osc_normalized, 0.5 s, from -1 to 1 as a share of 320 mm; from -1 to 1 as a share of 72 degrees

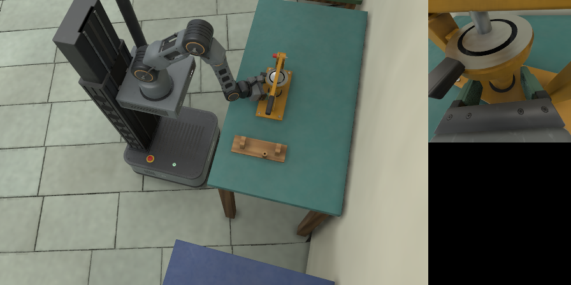R 554 114 55, 81 48 -35, 51 -86 0, 74. Base. Camera 652 -728 1416, -18 36 -92, 96 27 -9

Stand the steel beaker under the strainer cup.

[-0.217, -0.145, 0.116, 0.004, 0.007, -0.012, -0.99, 0.000, 0.000, 0.000]
